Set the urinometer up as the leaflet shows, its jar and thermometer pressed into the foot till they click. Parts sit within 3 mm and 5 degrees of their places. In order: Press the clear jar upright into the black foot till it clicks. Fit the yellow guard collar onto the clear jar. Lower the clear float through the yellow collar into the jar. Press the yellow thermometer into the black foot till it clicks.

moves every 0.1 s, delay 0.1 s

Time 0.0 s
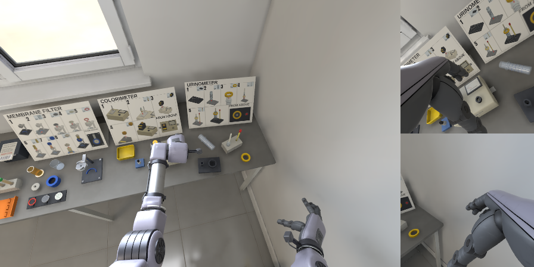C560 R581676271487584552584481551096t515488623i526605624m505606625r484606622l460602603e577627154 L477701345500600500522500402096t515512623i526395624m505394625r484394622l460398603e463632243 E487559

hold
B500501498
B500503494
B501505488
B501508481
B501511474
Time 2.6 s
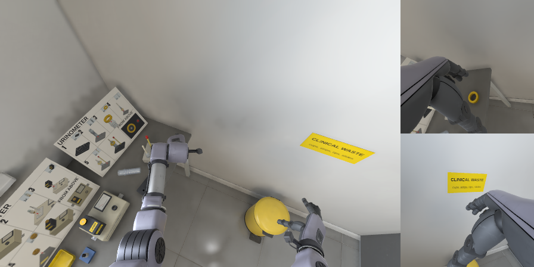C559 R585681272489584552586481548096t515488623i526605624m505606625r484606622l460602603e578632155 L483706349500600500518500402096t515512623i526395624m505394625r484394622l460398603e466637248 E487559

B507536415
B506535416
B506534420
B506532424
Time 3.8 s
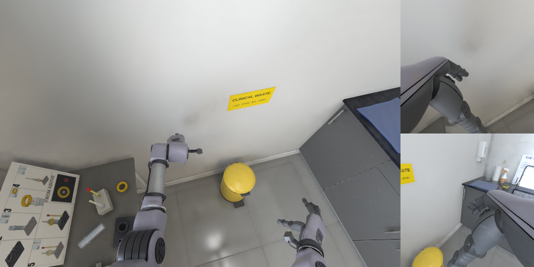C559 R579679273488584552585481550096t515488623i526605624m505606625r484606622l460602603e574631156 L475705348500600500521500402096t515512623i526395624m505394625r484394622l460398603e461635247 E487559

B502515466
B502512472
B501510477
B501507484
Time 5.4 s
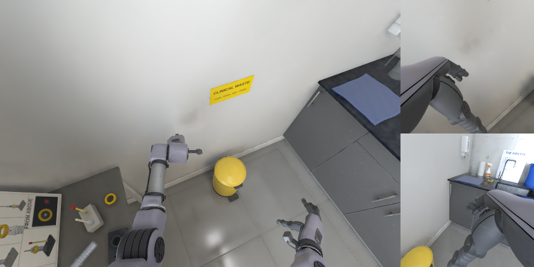C559 R582681275487585552584481551096t515488623i526605624m505606625r484606622l460602603e579630158 L477706349500600500522500402096t515512623i526395624m505394625r484394622l460398603e464634247 E487559

R500519500e500521500 L500519500e500522499
R500514500e499520499 L500514500e502524497
Re499512499 Le502515497
hold
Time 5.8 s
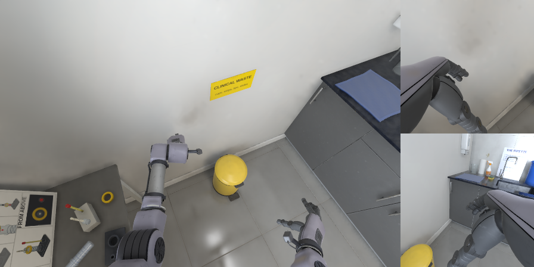C559 R586677272487584552584481551096t515488623i526605624m505606625r484606622l460602603e583628155 L481703346500600500522500402096t515512623i526395624m505394625r484394622l460398603e468632244 E487559

R500500500 L500499501
hold
hold
hold
Lr500502501
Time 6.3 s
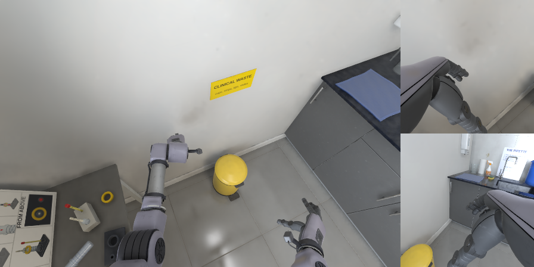C559 R582679276487584552584481552096t515488623i526605624m505606625r484606622l460602603e580630159 L477704348500600500523500403096t515512623i526395624m505394625r484394622l460398603e465635247 E487559

Lr502525500l502510504
Lr505555484l508539504
Lr504559458l512561482
Lr502538446l510551455
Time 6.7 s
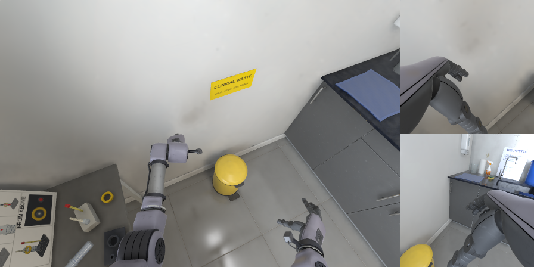C559 R582679276487584552584481552096t515488623i526605624m505606625r484606622l460602603e580630159 L477704348500600500523500403096t515512623i526395624m505394625r488436615l466425609e465635247 E487559

Lr500513465l504523457
hold
Lr500500495l500500493
Ll500500496 E503500
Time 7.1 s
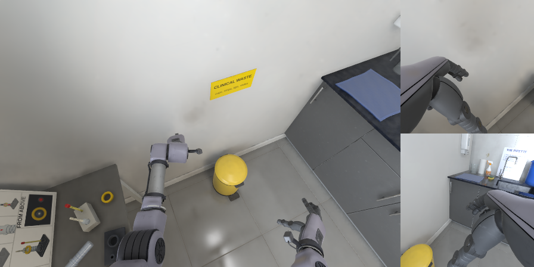C559 R582679276487584552584481552096t515488623i526605624m505606625r484606622l460602603e580630159 L477704348500600500523500403096t515512623i526395624m505394625r489461570l473462563e465635247 E487559

E518501
Ll500500498 E547503
E581506
E613509
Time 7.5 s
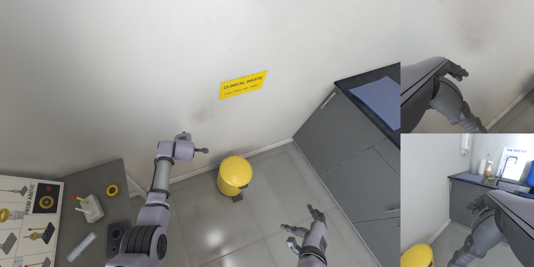C559 R585679270490584553587481546096t515488623i526605624m505606625r484606622l460602603e575630154 L485704350500600500516500401096t515512623i526395624m505394625r489460566l473462560e466635249 E493560

E635510
E644511
E641510
E624509
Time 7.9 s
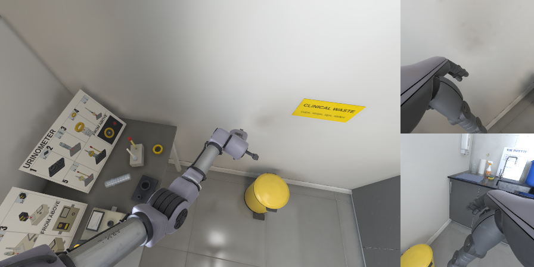C561 R596678224518584550598481496096t515488623i526605624m505606625r484606622l460602603e528629128 L550703343500600500464500407096t515512623i526395624m505394625r489460566l473463559e482634265 E525562

E597507
E561504
hold
hold
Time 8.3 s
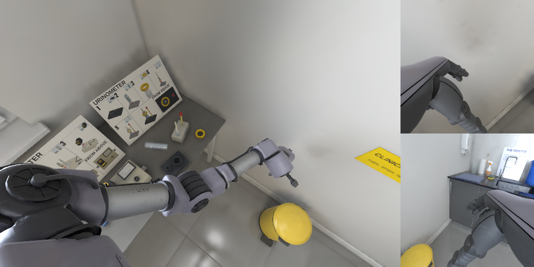C564 R577676179538584537587481454096t515488623i526605624m505606625r484606622l460602603e475628122 L588702306500600500427500432096t515512623i526395624m505394625r489460566l473463559e493632266 E548564

hold
hold
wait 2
L491505512501498500500t500499500i500501500m500501500
L482510525501496501500t500496501i500504501m500505500
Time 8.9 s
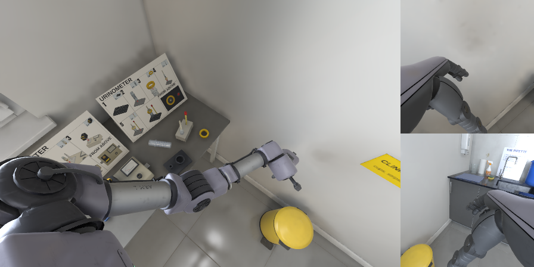C564 R575676175540584536585481450096t515488623i526605624m505606625r484606622l460602603e471628123 L591702302500600500424500435096t515512623i526395624m505394625r489460566l473463559e495632266 E549564

L472514535502494501500t500492501i499507501m500508500
L469513538502493501500t500490501i499510501m500510500
L464515538503492501500t500489500i499511500m500511500
L463514536503492501500t500489500i499510500m500511500
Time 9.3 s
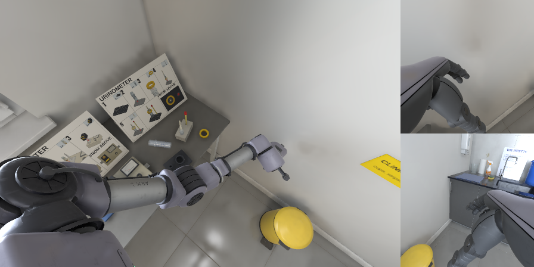C564 R575676175540584536585481450096t515488623i526605624m505606625r484606622l460602603e471628123 L581706315499600502430501429087t515504624i525403626m505402625r489460566l473463559e489636271 E549564

L460512534504492501500t500495501i500501500m500503500
L458511531504493501500t501479499i499509500m500510499r500499498l500500498
L455511527504492501500t500497500i500502500m500502500r500499500l500499500
L453510523504492501500i500503499m500502500l500500501
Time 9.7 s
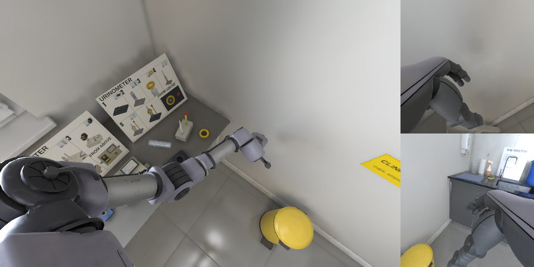C564 R575676175540584536585481450096t515488623i526605624m505606625r484606622l460602603e471628123 L564712330497600507438504422066t515492625i524411626m505411625r489460566l473463559e478641274 E549564

L451509518504492500500t499507500m500499501r500501501l500500501
L447508513504491500500t500504500
L446506507504491499500
L447504502503492499500t500501500
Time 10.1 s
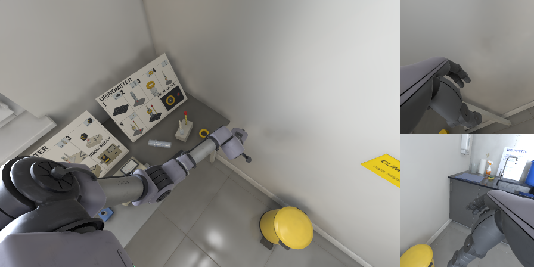C564 R575676176540585536585481450096t515488623i526605624m505606625r484606622l460602603e471628123 L543715338496599512448508415063t515492625i524414625m505414626r489460566l473462560e462647273 E549564

L446502498503492499500
L445501495503492499500
L446499493502492498500
L447498492502492498500
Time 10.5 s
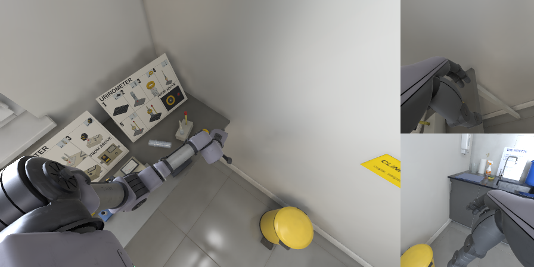C564 R575676175540585536585481450096t515488623i526605624m505606625r484606622l460602603e471628123 L520716338496599516459513410064t515493625i524414625m505414626r489460566l473462559e443652267 E549564

L446496491502492498500
L446495491502493499500
L447494492502493499500
L447493494502494499500
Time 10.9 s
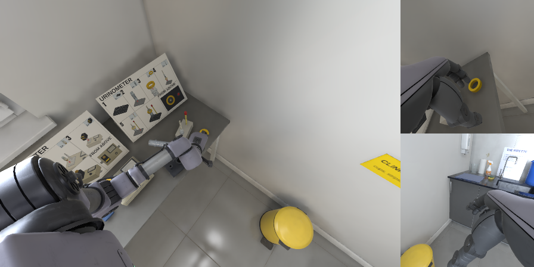C564 R575676175540585536585481450096t515488623i526605624m505606625r484606622l460602603e471628123 L498714334497598518469517406064t515493625i524414625m505414626r489460566l473462559e422650262 E549564

L447492495502494499500
L446491497502495499500
L447491500503495499500
L447491502503496499500
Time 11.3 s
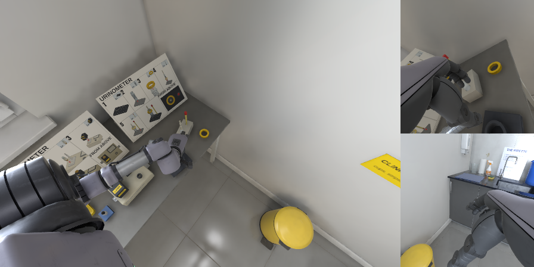C564 R575676175540585536585481450096t515488623i526605624m505606625r484606622l460602603e471628123 L475711332498598521478520405064t515493625i524414625m505414626r489460566l473462559e400642263 E549564

L446492505502496500500
L448494508502496501500
L449498513502496501500
L451503517502496501500
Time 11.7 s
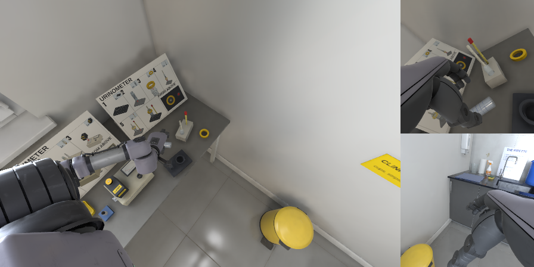C564 R575676176540585536585481450096t515488623i526605624m505606625r484606622l460602603e471628123 L453708334497597525484524404064t515493625i524414625m505414626r489460566l473462559e383628271 E549564

L460513519501497501500
L471522518501497501500
L484523512
L494519506
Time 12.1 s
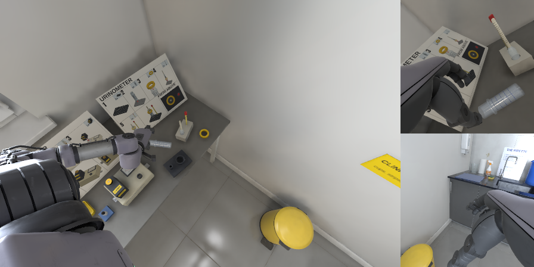C564 R575676175540585536585481450096t515488623i526605624m505606625r484606622l460602603e471628123 L436712341495596526488526404064t515493625i524414625m505414626r489460566l473462559e378620277 E549564

L499511502
hold
hold
hold
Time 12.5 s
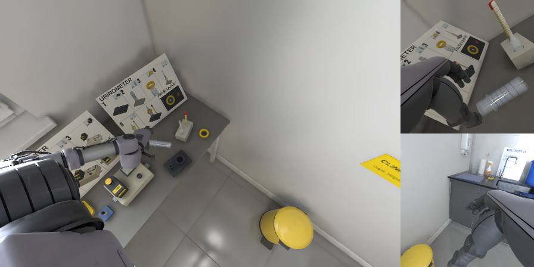C564 R575676175540584536585481450096t515488623i526605624m505606625r484606622l460602603e471628123 L434718343494596527488526404064t515493625i524414625m505414626r489460566l473462559e380623275 E549564

L501512502t500497500i500505501m500504500
L501524505t500496500i499506501m500505500
L502530505t500496500m500505500
L501529505t500496500i500504500m500506500
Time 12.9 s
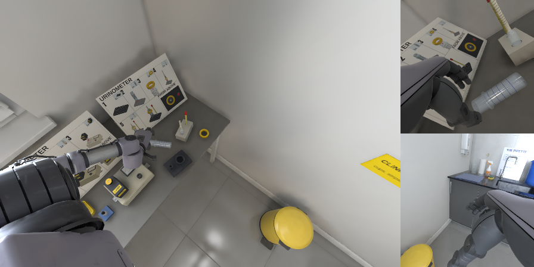C564 R575676175540585536585481450096t515488623i526605624m505606625r484606622l460602603e471628123 L434724344494596527488526404057t515490625i524419626m505418626r489460566l473462559e383627273 E549564

L500525505t500496500i500505500m500506500
L500519504t500496500i499506500m500506500
L500511502t500496500i499506500m500506500
Lt500496500i499506500m500506500
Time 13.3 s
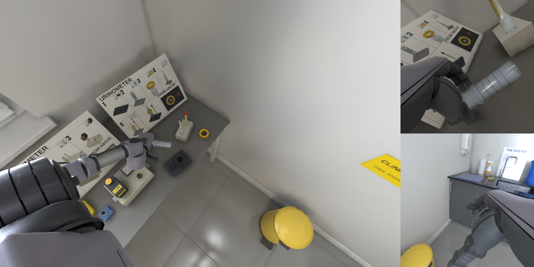C564 R575676175540584536585481450096t515488623i526605624m505606625r484606622l460602603e471628123 L434734346494596527488526404045t515486625i523425626m505425626r489460566l473462559e391634271 E549564

Lt500496500i499507500m500506500
Lt500495500i499507500m500506500
Lt500495500i499507500m500506500
Lt500495500i499507500m500506500
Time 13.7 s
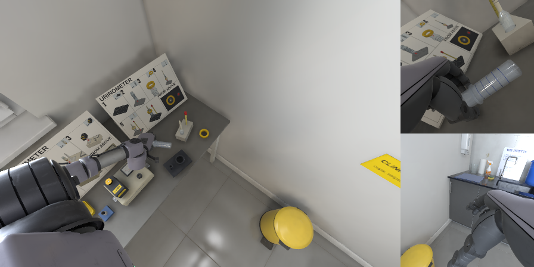C564 R575676175540584536585481450096t515488623i526605624m505606625r484606622l460602603e471628123 L434734346494596527488526404033t515480625i522433626m505433626r489460566l473462559e392635270 E549564

Lt500499499i499507499m500506499
Lt500491498m500504498
Lt502473492i499512495m500511494r500500498l500500498
Lt504457484i499519492m500517491r500500497
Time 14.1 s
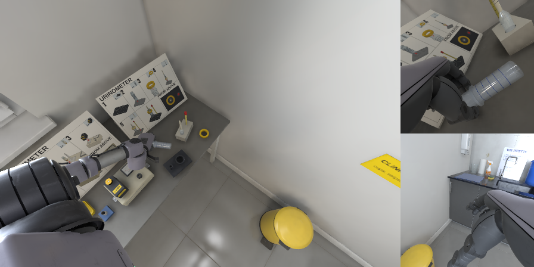C564 R575676175540584536585481450096t515488623i526605624m505606625r484606622l460602603e471628123 L434734346494596527488526404028t515480624i522437626m505437625r489460566l473462559e392635270 E549564

Lt505455481i498522491m500519491r500500497l500500497
Li498522491m500520491r500500497
Lt506456481r500500497l500500498
Li498523490m500521490r500500497l500500498
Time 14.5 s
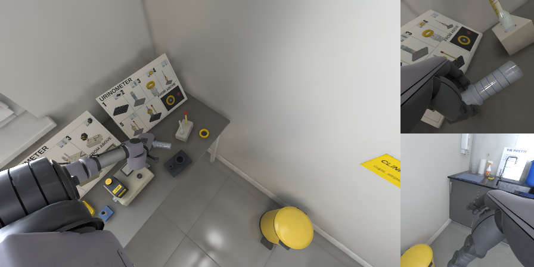C564 R575676175540584536585481450096t515488623i526605624m505606625r484606622l460602603e471628123 L434734346494596527488526404025t514477624i522437625m505437625r489460562l473462556e392635270 E549564

L500498500r500500497l500500498
L500486501
L500472500r500499497l500499498
L502465497503503502500
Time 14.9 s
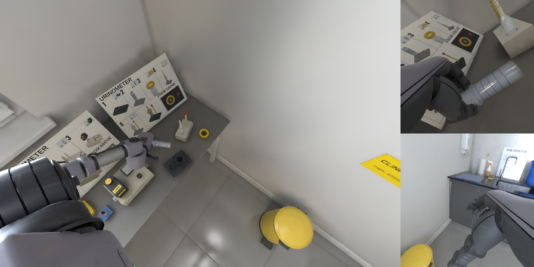C564 R575676175540584536585481450096t515488623i526605624m505606625r484606622l460602603e471628123 L435730346494596527489526404025t514477624i522438625m505437625r489460559l473462554e390634271 E549564

L505466493505506505500
L508476490508509508500t507456481r500499499l500499498
L510485491511511509500
L511492491513511509500
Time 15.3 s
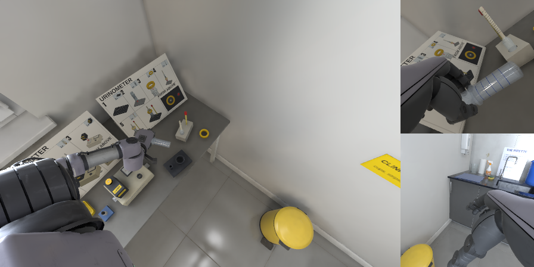C564 R575676176540584536585481450096t515488623i526605624m505606625r484606622l460602603e471628123 L437718344489593536477533408025t514477624i522438625m505437625r488459557l473461552e382627271 E549564

L511494490513511510500m500520490r500498499l500499499
L511494490513511510500
L512493491513511509500
L513492491513511510500
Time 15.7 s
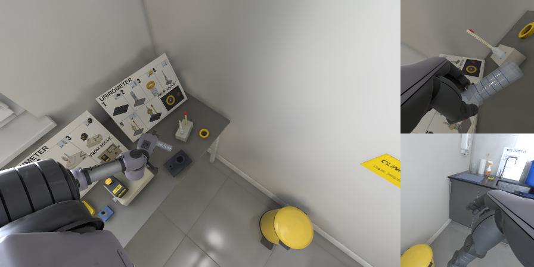C564 R575676175540584536585481450096t515488623i526605624m505606625r484606622l460602603e471628123 L441715341484582555457544421025t515477624i522437625m505437625r488457556l472460551e384632261 E549564

L513492490513511510500
L512492489513511510500
L512492489513511511500
L513491490512510511500
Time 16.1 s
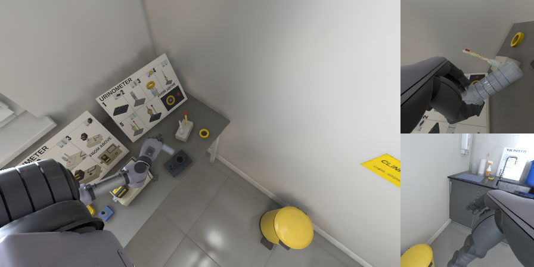C564 R575676175540584536585481450096t515488623i526605624m505606625r484606622l460602603e471628123 L446711337483568571438549438025t515477624i522437625m505437625r488457556l472460550e388635249 E549564

L514491490512510511500
L513491490512511512500
L513491490512511512500
L513491491511510511500
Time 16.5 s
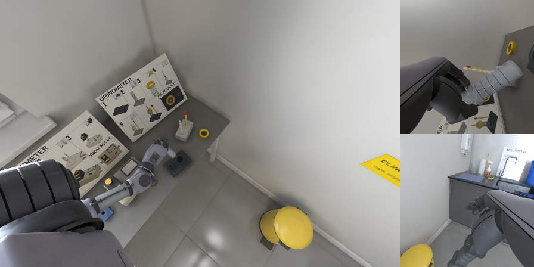C564 R575676175540584536585481450096t515488623i526605624m505606625r484606622l460602603e471628123 L452706333485552584422546457025t515477624i522437625m505437625r488457556l472460550e393638240 E549564

L514491490511511512500
L515490490511511512500
L515490490511511512500
L515490491511511512500
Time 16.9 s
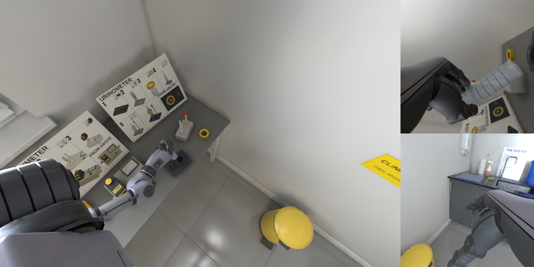C564 R575676175540585536585481450096t515488623i526605624m505606625r484606622l460602603e471628123 L458702329491536593410537477025t515477624i522437625m505437625r488457556l472460550e397639233 E549564

L515491490511511513500
L516491490511510513500
L516491491511510512500
L517492491512510512500t508456480
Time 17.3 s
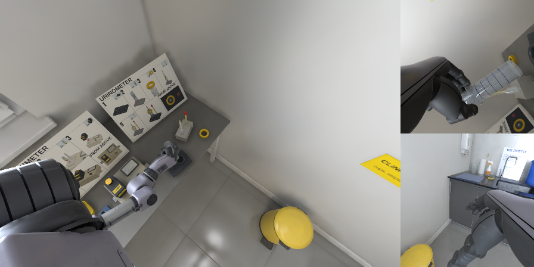C564 R575676175540584536585481450096t515488623i526605624m505606625r484606622l460602603e471628123 L465697325500520598402521496025t515477624i522437625m505437625r488457556l472460550e401640228 E549564

L516496491512510512500
L515507491511509510500
L513517492509508508500
L507521495505505505500t504456481m500519491
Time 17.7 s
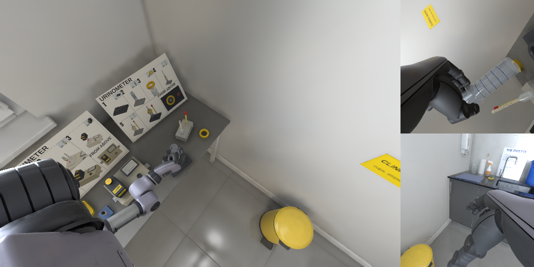C564 R575676175540584536585481450096t515488623i526605624m505606625r484606622l460602603e471628123 L472698321511505599401504511025t518477624i522437625m505438625r488457556l472460550e405641226 E549564

L502519499
L500511500
hold
L500500500
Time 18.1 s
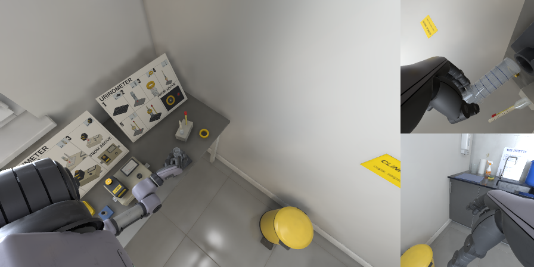C564 R575676175540584536585481450096t515488623i526605624m505606625r484606622l460602603e471628123 L474704320514502599401501514025t517477624i522437625m505438625r488457556l472460550e410644228 E549564

hold
Lt503456480
L500500501
L500500501501500501500
L501501501501500502500
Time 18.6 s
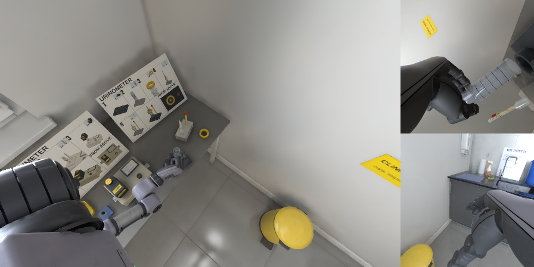C564 R575676175540584536585481450096t515488623i526605624m505606625r484606622l460602603e471628123 L474704320514502599401501514025t516477624i522437625m505437625r488457556l472460550e410644228 E549564

L501501501501500502500
L501501501501500501500
L500501501501500501500
L500501501501500502500
